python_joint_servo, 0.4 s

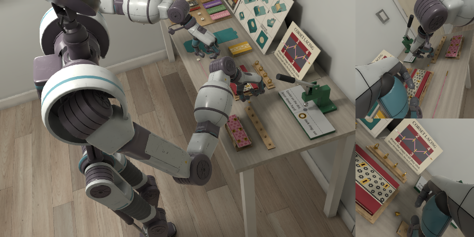R joints 38 3 -52 95 -9 -89 41, 636 128 54, 4 -18 -98, 99 10 2, 11, tips 24 36 133, 26 80 136, 8 54 93. L joints 13 74 -18 121 73 -49 -6, 511 354 168, 0 0 -100, -77 64 0, 11, tips 24 -36 134, 26 -80 135, 9 -55 92. Torso joints 557. Base. Camera 189 -1028 1293, 6 69 -72, 95 -26 -17
right.servo_j([0.664, 0.060, -0.901, 1.652, -0.160, -1.553, 0.719])
right.gripper.move(0.011)
right.move_thumb(0.024, 0.036, 0.133)
right.move_index(0.026, 0.080, 0.136)
right.move_middle(0.008, 0.054, 0.093)
left.servo_j([0.219, 1.296, -0.311, 2.119, 1.268, -0.858, -0.106])
left.gripper.move(0.011)
left.move_thumb(0.024, -0.036, 0.134)
left.move_index(0.026, -0.080, 0.135)
left.move_middle(0.009, -0.055, 0.092)
torso.move(0.557)
base.move(0.000, 0.000, 0.000)

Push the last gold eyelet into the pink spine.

right.servo_j([0.637, 0.108, -0.858, 1.680, 0.035, -1.381, 0.606])
right.move_thumb(0.024, 0.037, 0.134)
right.move_index(0.026, 0.080, 0.135)
left.servo_j([0.219, 1.296, -0.311, 2.118, 1.269, -0.858, -0.107])
